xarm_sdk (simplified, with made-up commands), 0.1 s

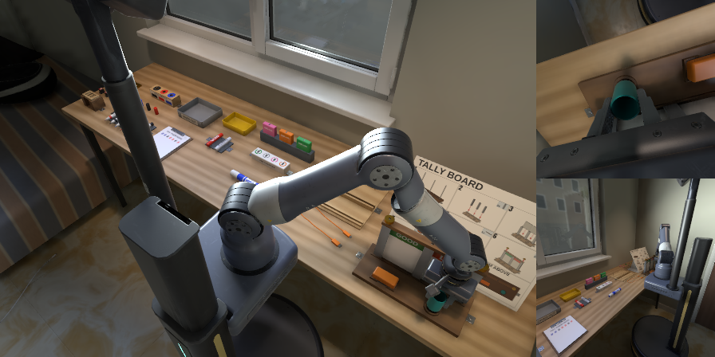R 286 -472 853, 0 0 -100, 1 100 0, 37. Base. Camera -342 -417 1792, 54 45 -71, 61 -79 -4
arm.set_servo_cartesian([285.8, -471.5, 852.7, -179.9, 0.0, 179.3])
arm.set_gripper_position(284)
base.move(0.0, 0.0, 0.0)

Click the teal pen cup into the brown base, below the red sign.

arm.set_servo_cartesian([286.0, -471.1, 847.1, -179.8, 0.0, 179.3])
arm.set_gripper_position(207)
